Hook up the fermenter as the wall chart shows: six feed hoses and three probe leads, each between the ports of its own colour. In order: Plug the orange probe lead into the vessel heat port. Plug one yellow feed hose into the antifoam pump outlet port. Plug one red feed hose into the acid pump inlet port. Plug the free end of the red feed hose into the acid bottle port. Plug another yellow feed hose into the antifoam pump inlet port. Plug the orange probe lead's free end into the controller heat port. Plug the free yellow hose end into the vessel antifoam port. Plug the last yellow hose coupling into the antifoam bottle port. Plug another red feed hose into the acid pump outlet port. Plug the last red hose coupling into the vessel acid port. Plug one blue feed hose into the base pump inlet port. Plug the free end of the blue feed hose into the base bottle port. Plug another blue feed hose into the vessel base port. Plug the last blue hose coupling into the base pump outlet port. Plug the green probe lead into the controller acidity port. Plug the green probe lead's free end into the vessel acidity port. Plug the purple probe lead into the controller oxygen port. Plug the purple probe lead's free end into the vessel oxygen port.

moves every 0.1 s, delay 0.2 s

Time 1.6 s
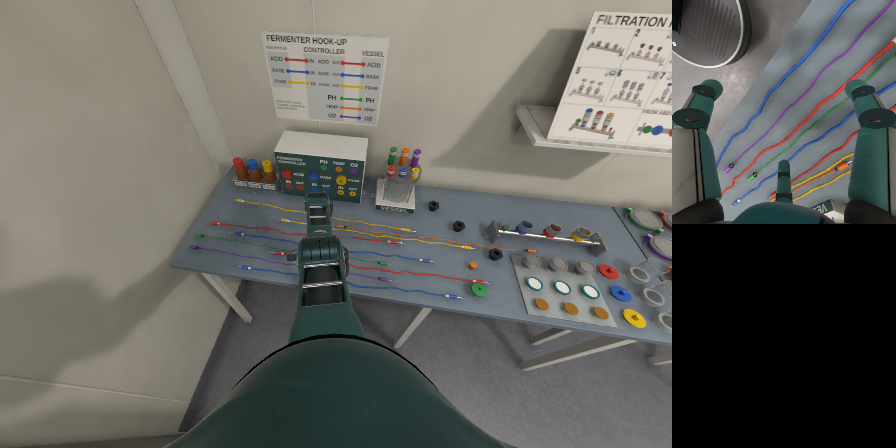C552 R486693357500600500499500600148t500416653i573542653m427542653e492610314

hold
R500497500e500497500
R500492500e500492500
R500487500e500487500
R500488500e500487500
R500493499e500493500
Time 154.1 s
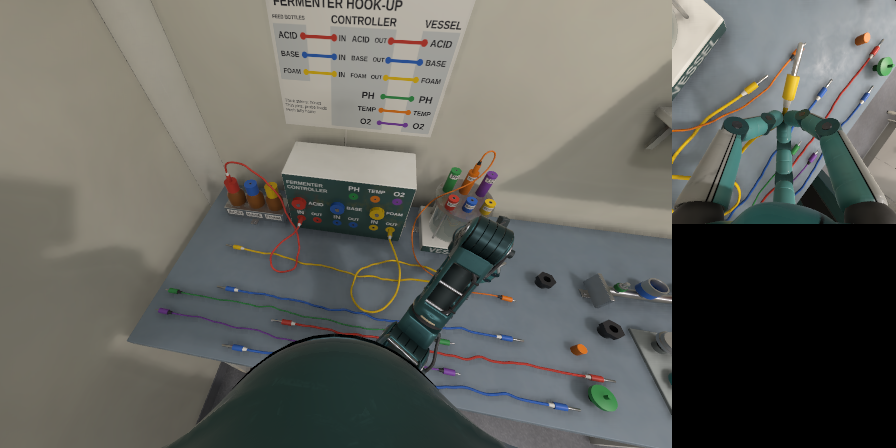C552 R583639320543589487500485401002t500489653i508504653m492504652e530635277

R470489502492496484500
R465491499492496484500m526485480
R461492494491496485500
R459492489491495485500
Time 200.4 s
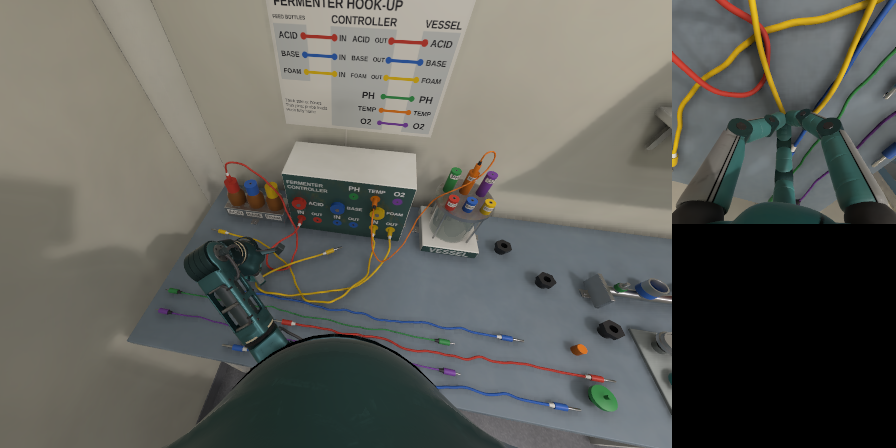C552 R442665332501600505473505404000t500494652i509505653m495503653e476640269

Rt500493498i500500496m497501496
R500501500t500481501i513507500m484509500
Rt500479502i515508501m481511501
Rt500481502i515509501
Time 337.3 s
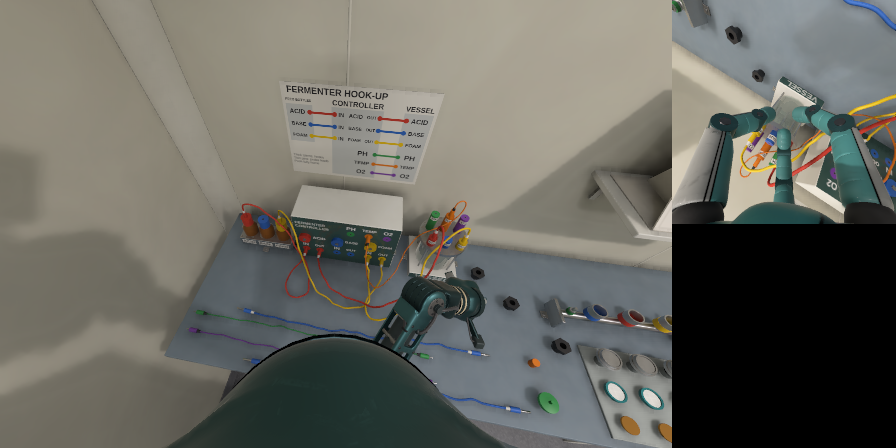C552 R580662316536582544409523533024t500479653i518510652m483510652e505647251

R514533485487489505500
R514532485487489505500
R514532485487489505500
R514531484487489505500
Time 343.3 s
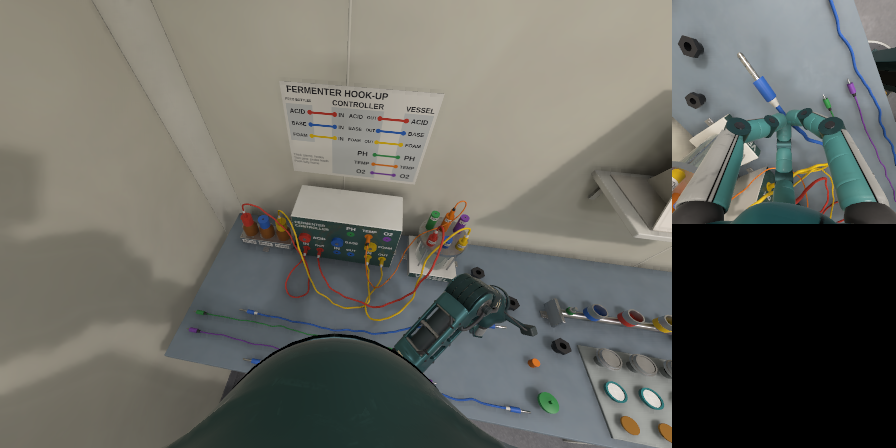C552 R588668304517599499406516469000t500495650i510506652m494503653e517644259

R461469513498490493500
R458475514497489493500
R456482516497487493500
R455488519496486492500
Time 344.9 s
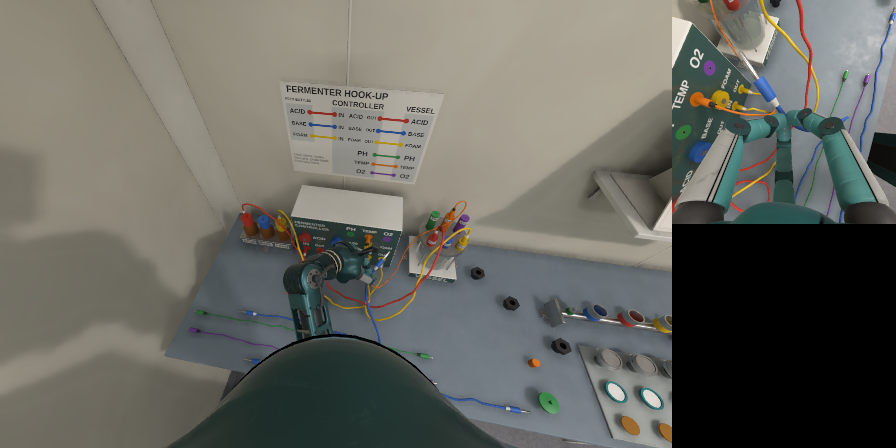C552 R519659331559580514476534409000t500495650i510506652m495503652e497647250

R475526505496484493500
R478529506495484493500
R481533508495485493500
R484537511494485493500
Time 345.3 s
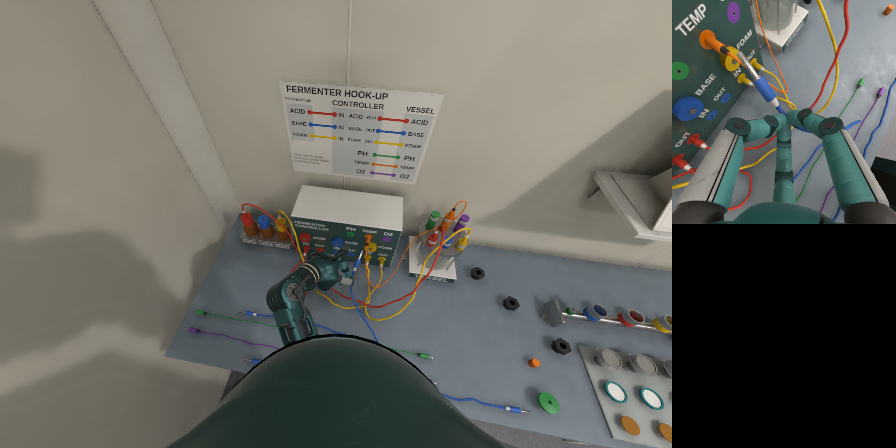C552 R507670334563574524502529404000t500495650i510505652m495503652e498648245

R488540514494485493500
R490542518494486494500
R493544521494487495500
R495543523494488495500
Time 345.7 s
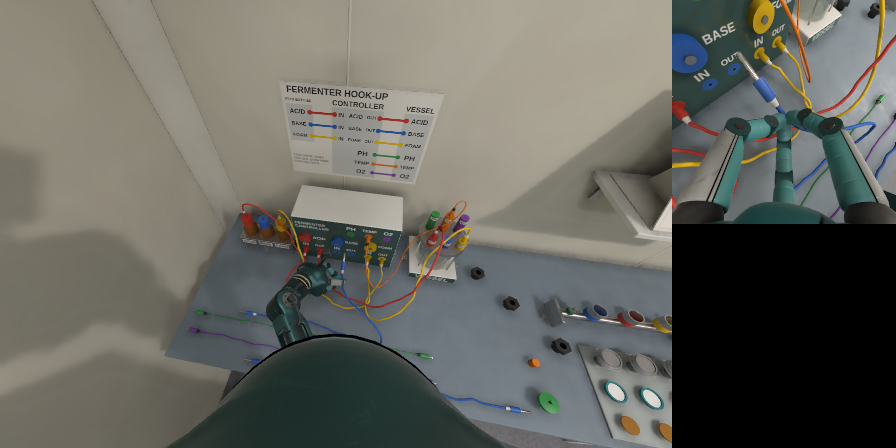C552 R501687340565569532527518405000t500495650i509505652m495503652e498648245

R497536521495491497500
R498527517496493499500
R500514509
R500504502499499500500
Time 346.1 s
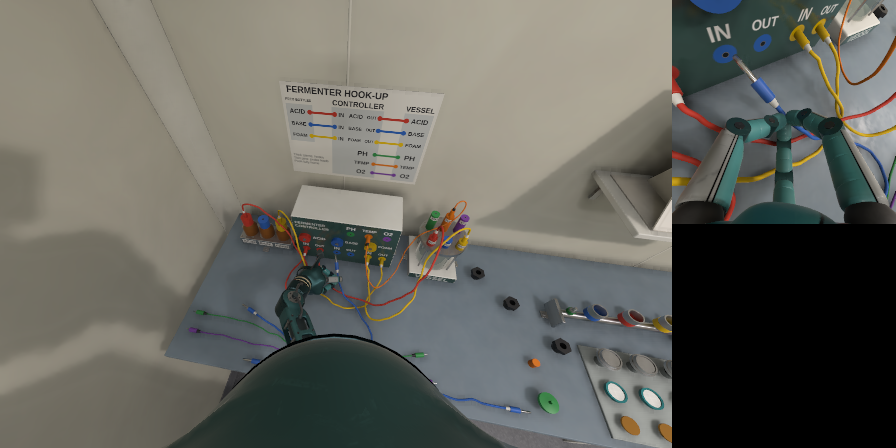C552 R499704349565567536542508410000t500495650i509505652m495503652e495647253

hold
R500499500
hold
hold
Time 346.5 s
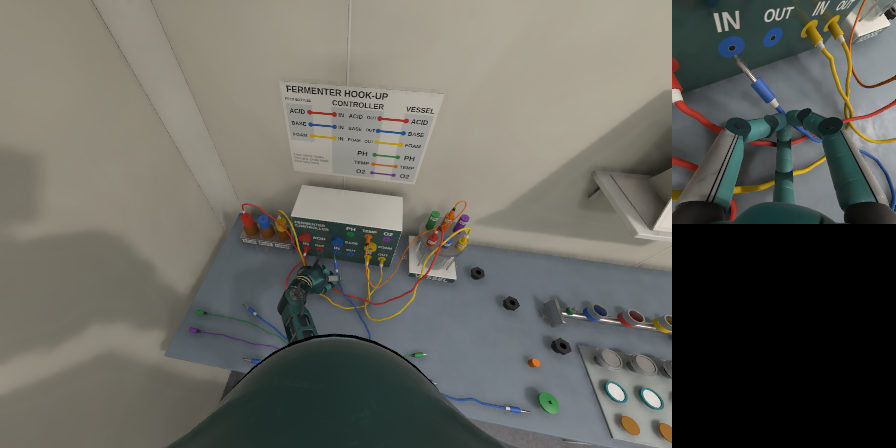C552 R499706350564568536544506410000t500495650i509505652m495503652e494647256

hold
hold
R502499502
R503499505
R504503507
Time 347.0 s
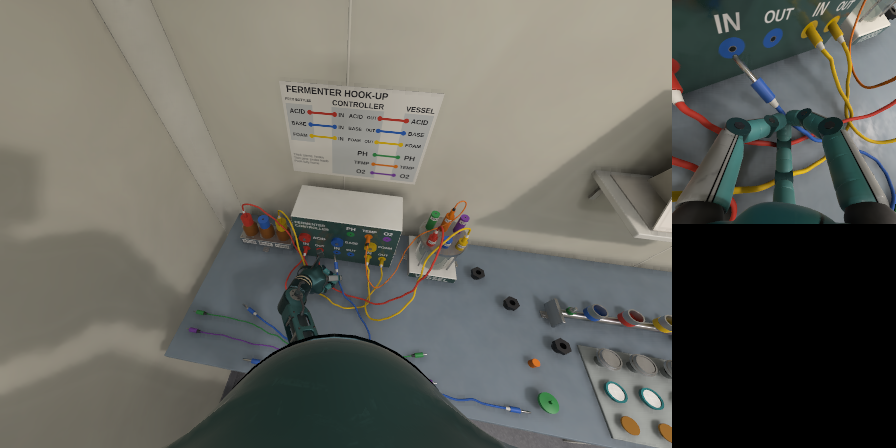C552 R499706350564568536544506410000t500495650i509505652m495503652e494647256

R504507507
R503507506
R502505505
R501504504
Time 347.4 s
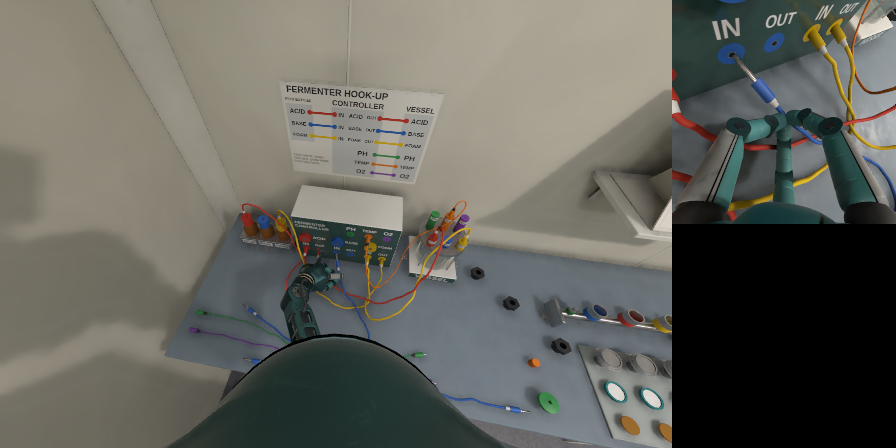C552 R500707353564568536544506410000t500495650i509505652m495503652e493646259

R501504504
R502504504
R502504503
R501500503
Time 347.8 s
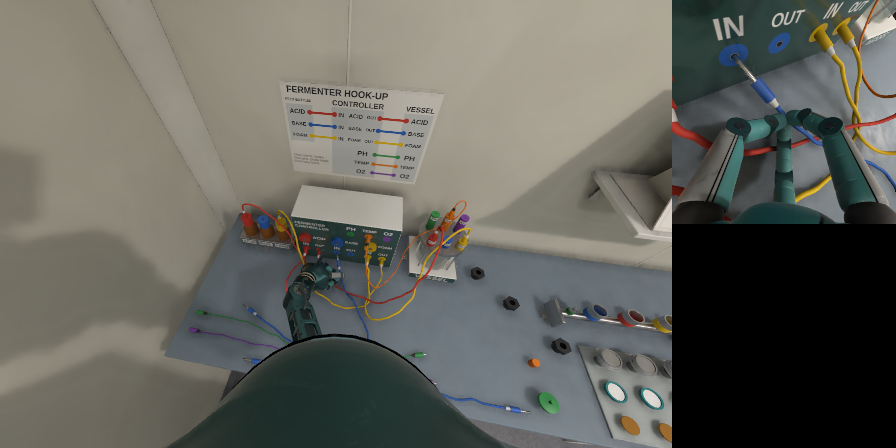C552 R501710355564568536544506410000t500495650i509505652m495503652e493646261

R499496502
R495493500
R492491498
R491490499
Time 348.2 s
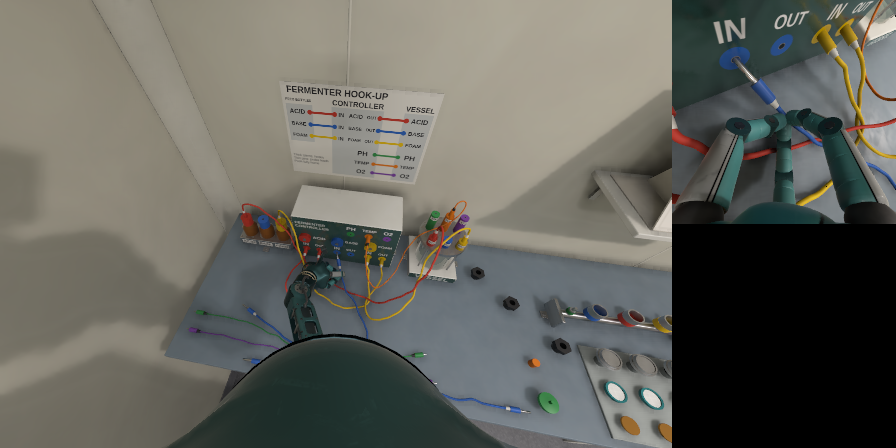C552 R501710356564568536544506410000t500495650i509505652m495503652e492645262

R491490500
R492491502
R493492503
hold
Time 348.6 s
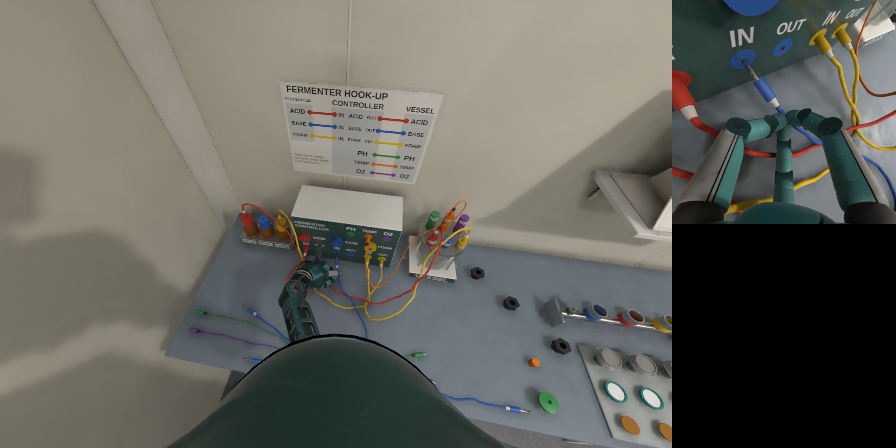C552 R498706355564568536544506410000t500495650i509505652m495503652e492646261

R499498501
hold
hold
hold
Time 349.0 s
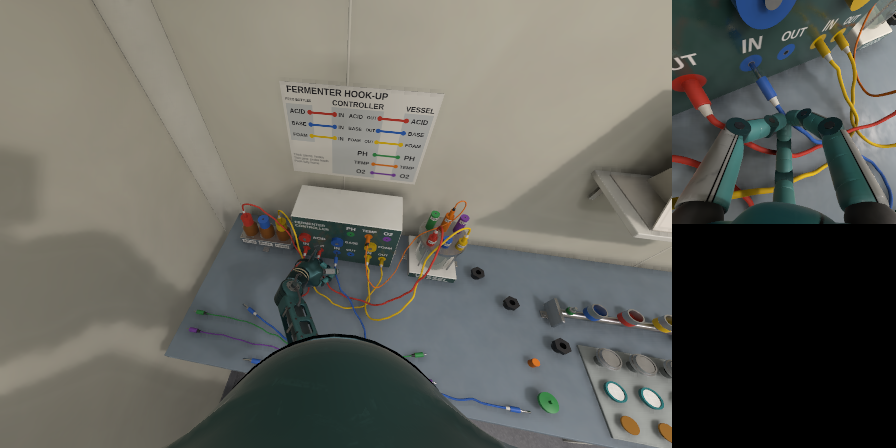C552 R496704355564568536544506410000t500495650i509505652m495503652e492646261

R500497505t500519488i471483477m529484476
R500494507501499500500t500520486i469482474m530482473
R500493508503498500500t500521486i468482473m531482472
R500494509504496499500
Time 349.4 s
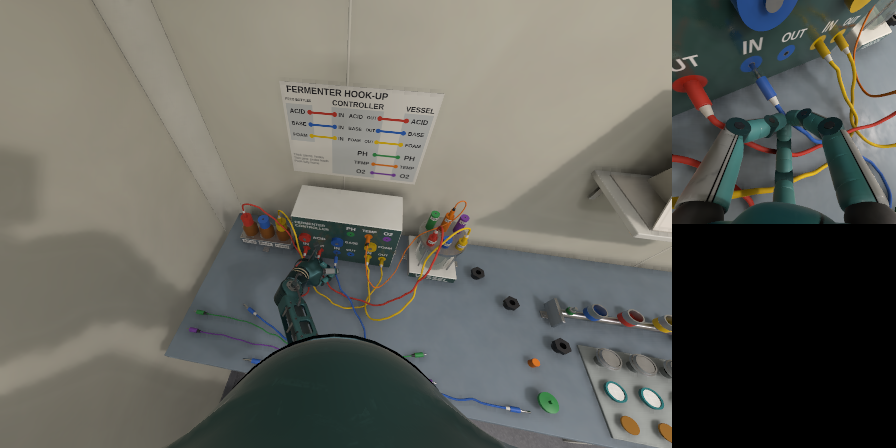C552 R496704356564568536544506410000t500495650i509505652m495503652e491646262

R501496510506495499500
R502498510507494499500
R502497511508493498500
R502498513508494498500
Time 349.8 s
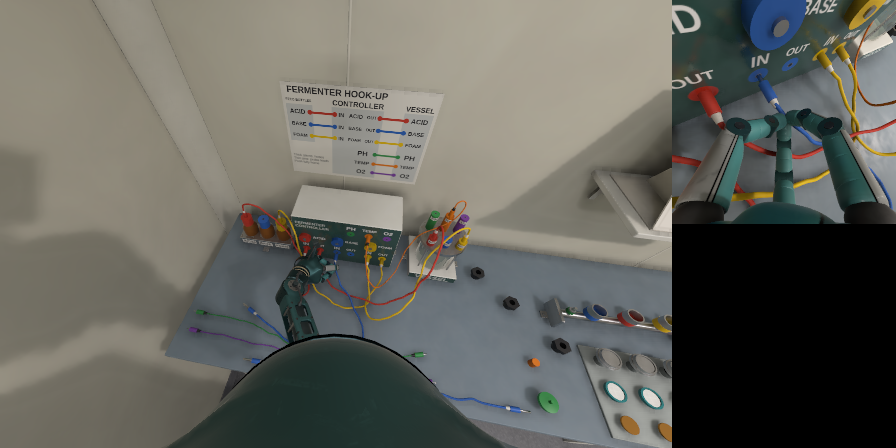C552 R496702358563566542548510413000t500495650i509505652m495503652e492646261

R501498515507495499500
R499497517505495499500
R500496518
R501494519503498500500
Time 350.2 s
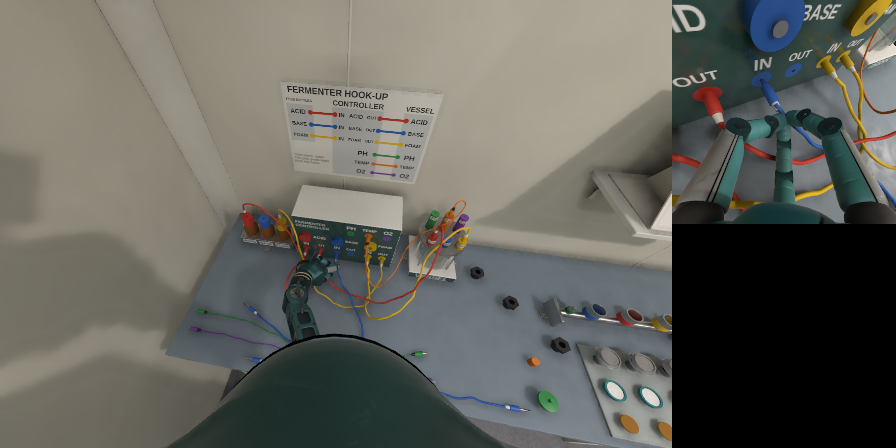C552 R497702361561560552554517417000t500495650i509505652m494503652e494646260

hold
R500492516
hold
hold
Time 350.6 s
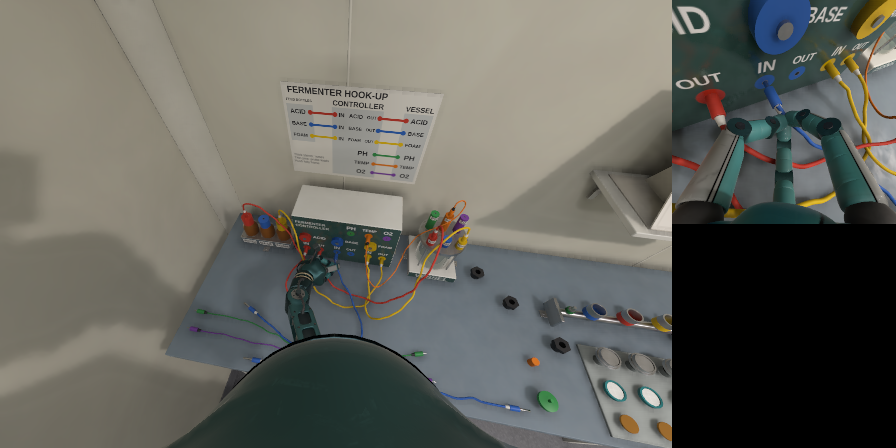C552 R497703362560560554555518419000t500497649i508505652m493504653e494646260

R500494515
R501496514t500518488
R501498513
R500498513
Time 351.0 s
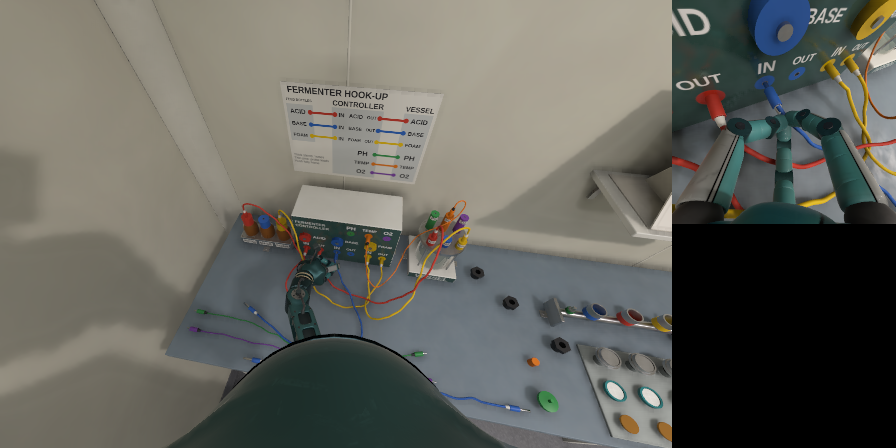C552 R497703362560560554555518419000t500497649i508505652m494504653e494646260

R500498514
R501497514
R503496513
R502496509
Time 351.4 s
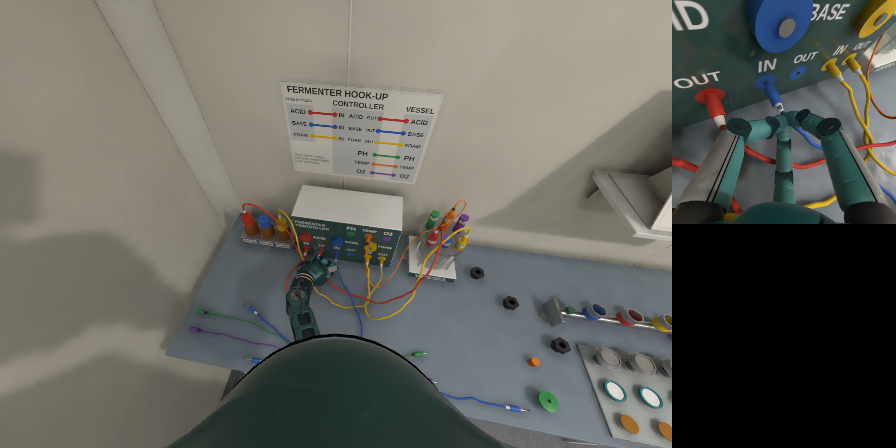C552 R497704362560559554556518419000t500497648i508504652m494504653e494646261

R501494508
R500495509
hold
hold
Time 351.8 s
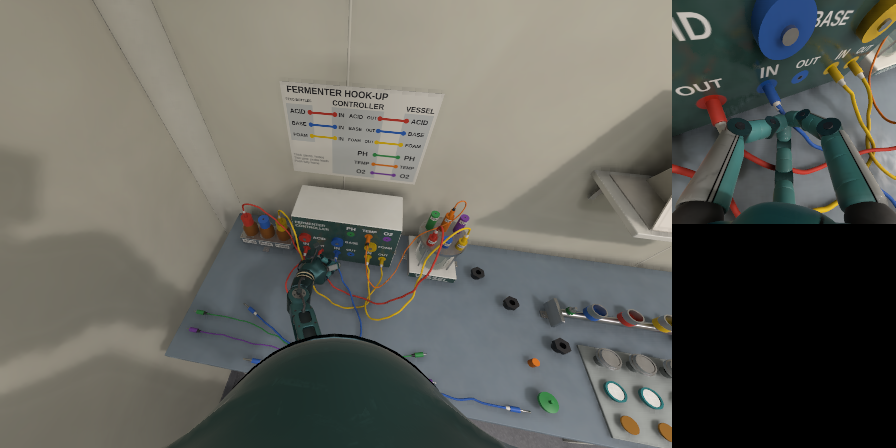C552 R498703363559559555556518419000t500497649i508504652m494504653e494646260

R501497511
R501497511
hold
R501496511
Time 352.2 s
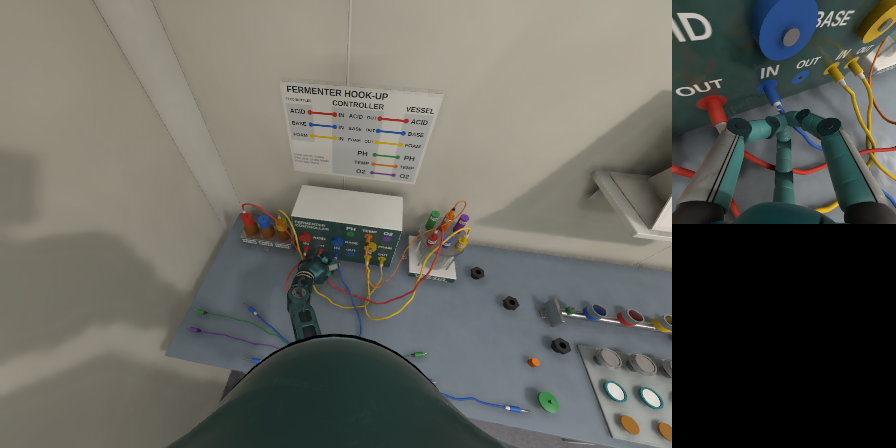C552 R498704363559559555556518419000t500497649i508504652m494504653e493646261

hold
hold
R500498504i470483474
R500499499t500510493i478488483m523487481
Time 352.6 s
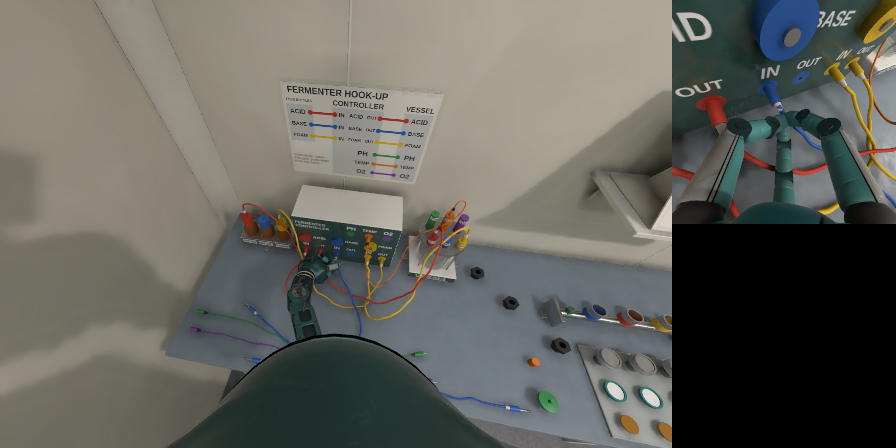C552 R498704364559559555556518419000t500497649i508504652m494504653e493646262

R500500500t500495500i496497495m504497493
R500500501t500484503i508505500m490506499
R499498498t500482504i510506501m488507500
R497495496t500483505i511506502m487507502
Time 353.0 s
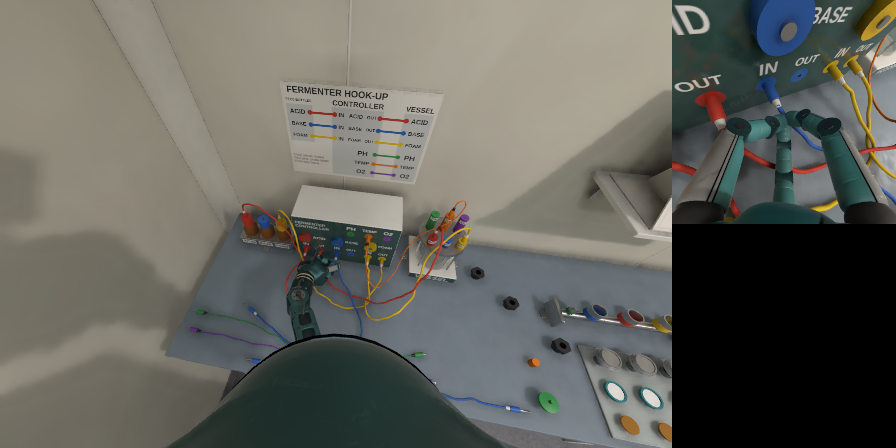C552 R497704362559559555556519420000t500496648i508505651m493504652e494646259

R493493495t500494502m490506502
R489489495t500500501i502501501
R489488493
R490490493t500502500i498499500m502499500
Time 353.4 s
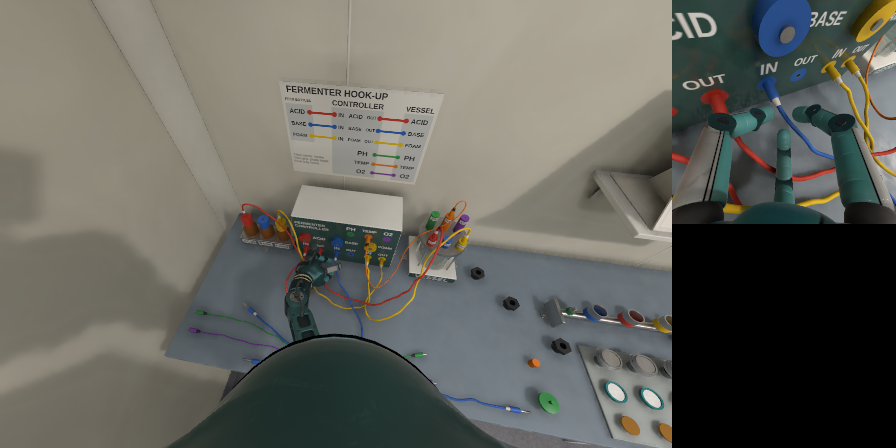C552 R496702360559558556556519420026t500478653i518510652m482510652e494647257

R494494496m504498500
hold
R500500500
hold
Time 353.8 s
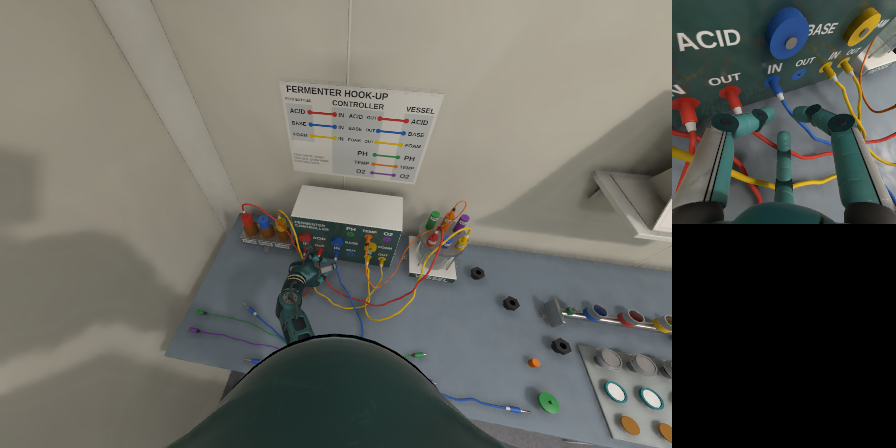C552 R492697358559558556557519420026t500480653i518510653m480512653e494647255

R499498499500501500500t500498500i502501500m499501500
R497489495501504502500t500497500i503502500m498501500
R494480490501507505500
R488479485500510508500i501501500
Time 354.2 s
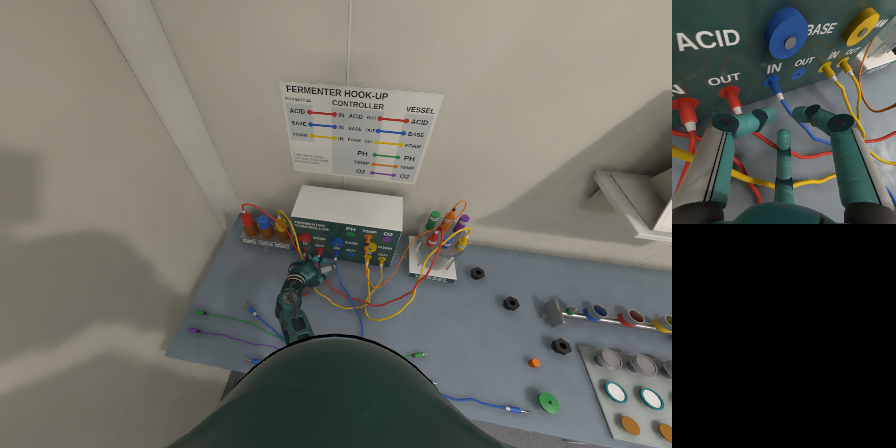C552 R491697357559558555556519419025t500479653i518510653m482511653e494647254

R481481482499512511500
R476487484498513512500
R472493487497513512500
R470498488497513513500
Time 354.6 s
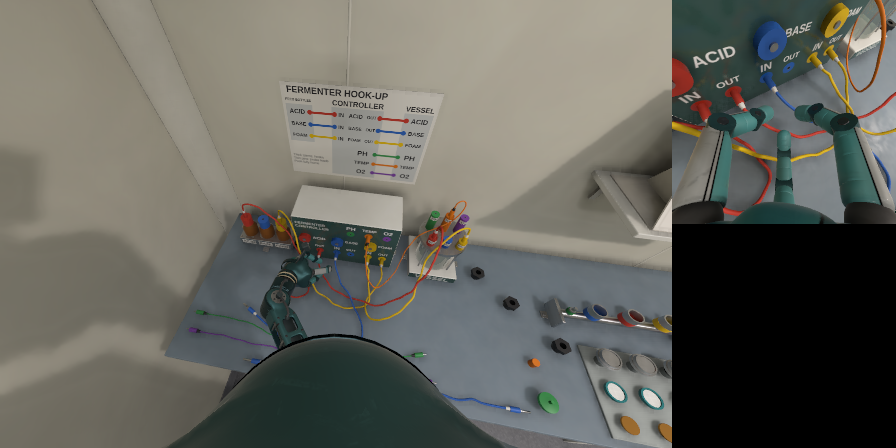C552 R486689351559565547542525413030t500477653i520512653m480512653e493647253

R469499489497512513500
R470499489497512513500
R471499488497513513500
R472499487496513513500
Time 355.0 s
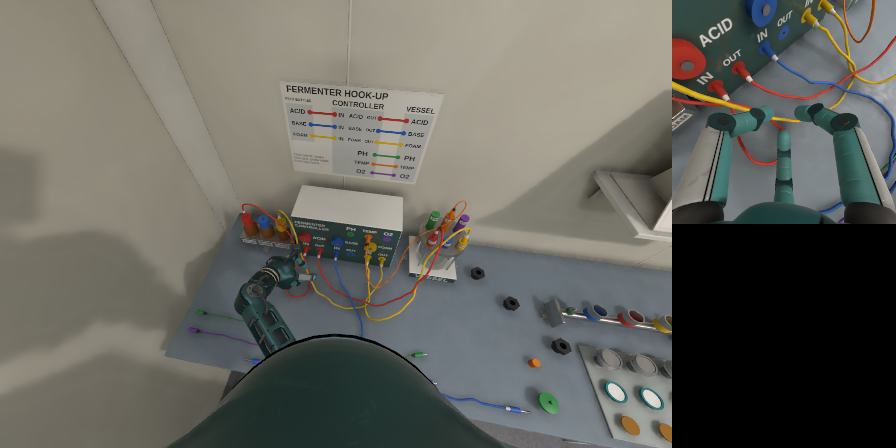C552 R473688345553578534519528406030t500477653i520512653m480512653e488646257

R472498487496512512500
R472498487497512512500
R471498486497513513500
R472498486496513513500
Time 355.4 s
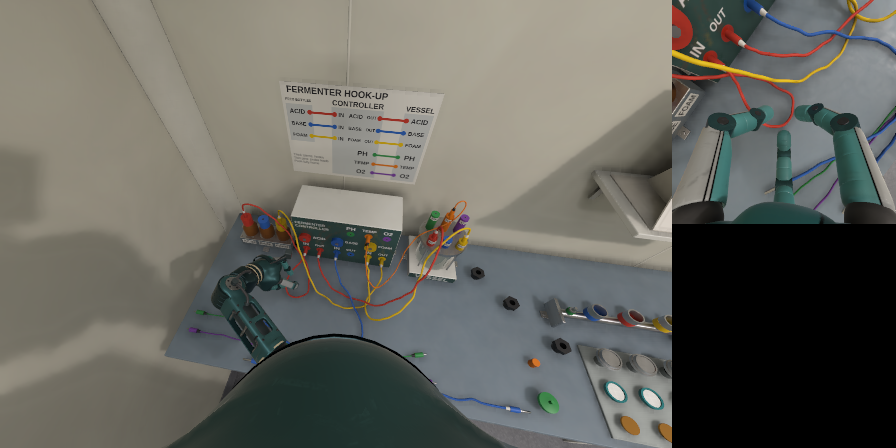C552 R460687339542589521496525403030t500477653i520512653m480512653e481644262

R472498486496512513500
R471499486496512513500
R470499486496512513500
R470499487497513512500
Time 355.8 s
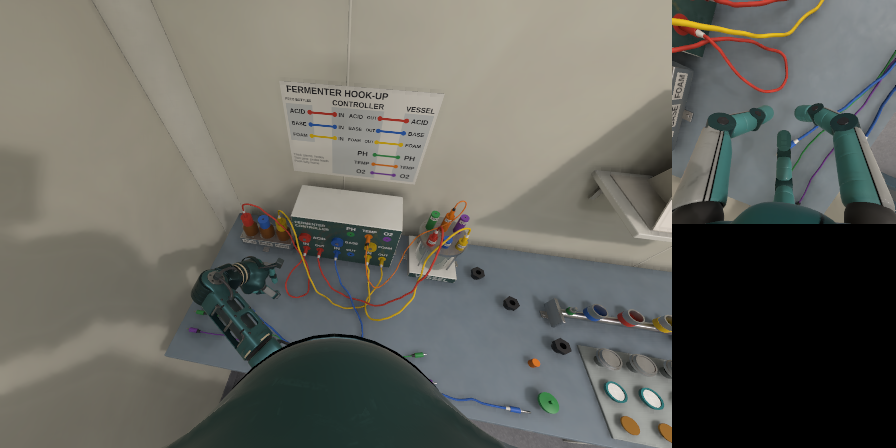C552 R447687332526596510473517405030t500477653i520512653m480512653e475641266

R472499488497512512500
R476498489497510510500
R483498491497508508500
R491499495498505505500
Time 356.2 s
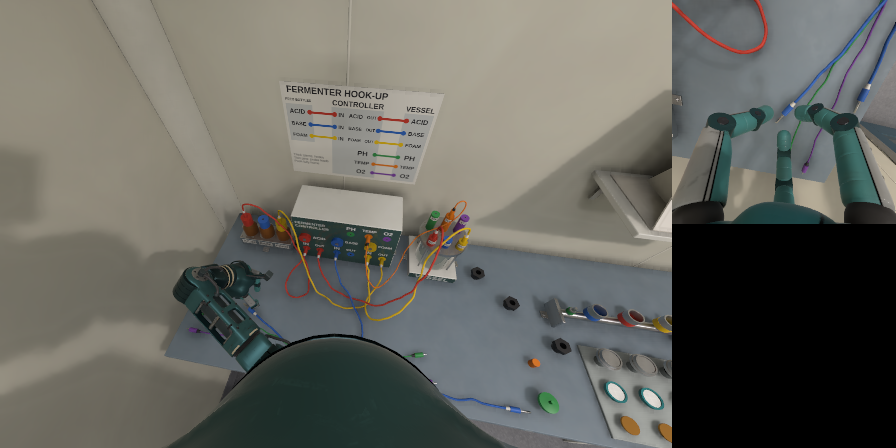C552 R435687327511599503455507411030t500477653i520512653m480512653e470639268

hold
R500500500
R500500500
hold
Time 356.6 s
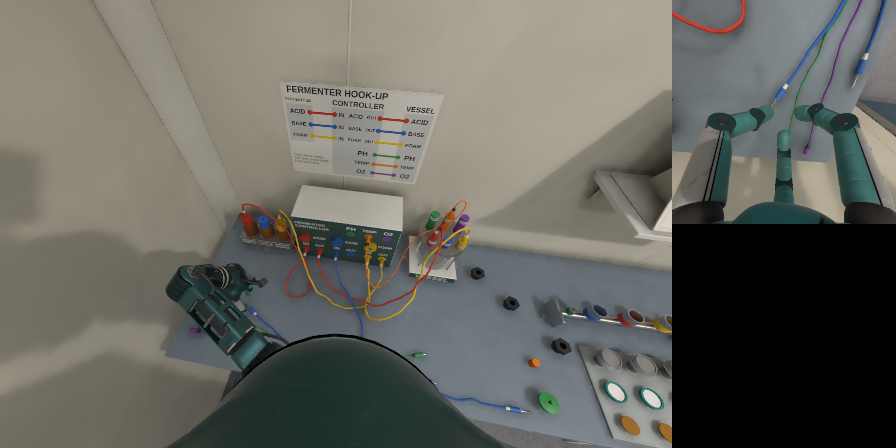C552 R428686324501600499446499416030t500477653i520512653m480512653e469638268

R500505500e500505500
R500513500e500513500
R500520500e500519500
R500524500e500521499
R500525500e501521499
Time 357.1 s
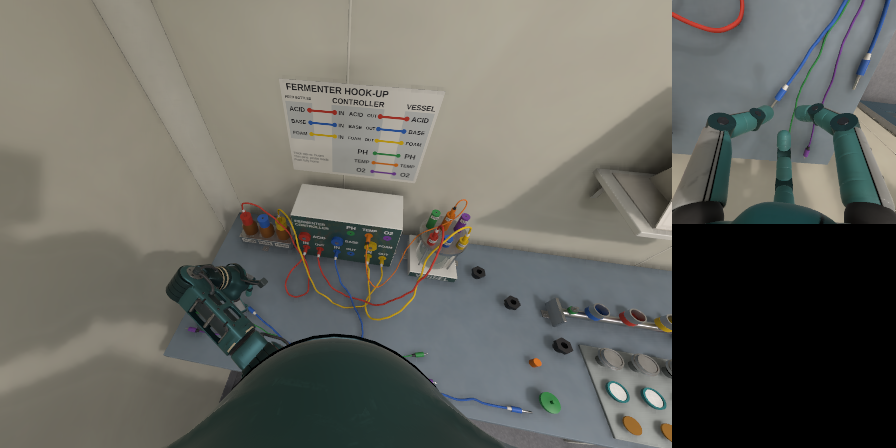C552 R428686324501600499446499416030t500477653i520512653m480512653e469639268

R500522500e500521499
R500515500e500520500
R500506500e500513500
hold
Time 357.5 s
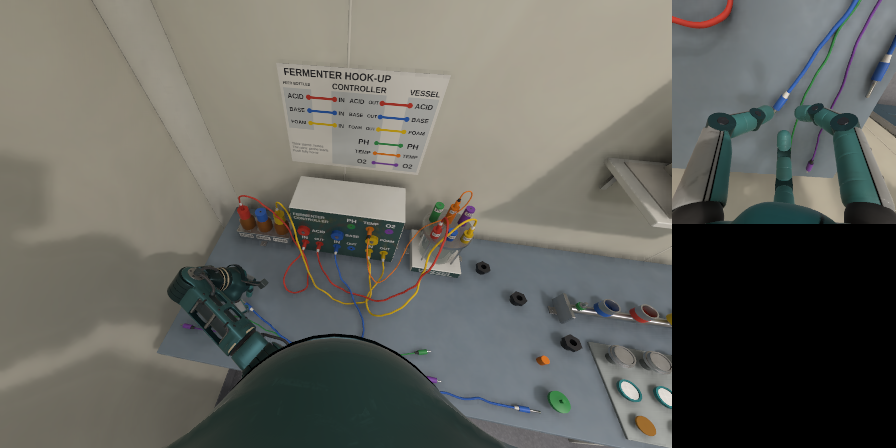C552 R428688324501600499446499416030t500477653i520512653m480512653e469638268

hold
hold
hold
R501510500500499500500
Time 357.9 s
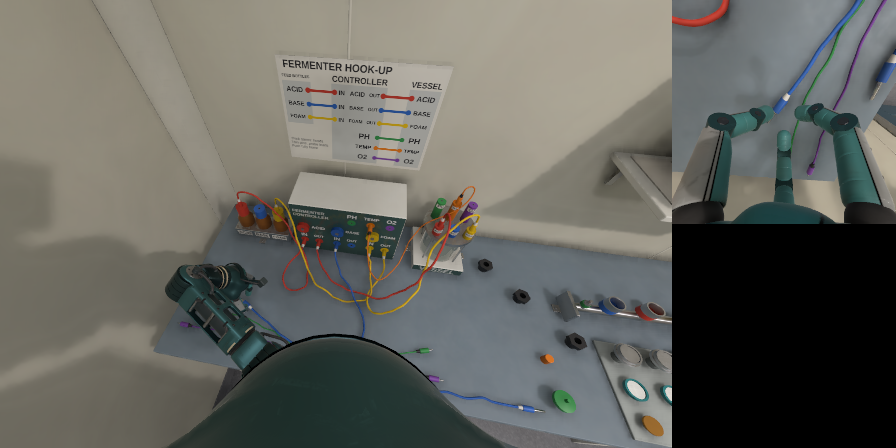C552 R428686324501600499446499416030t500477653i520512653m480512653e469638268

R502519500501498500500
R502522499
R501521499501499501500
R501517500
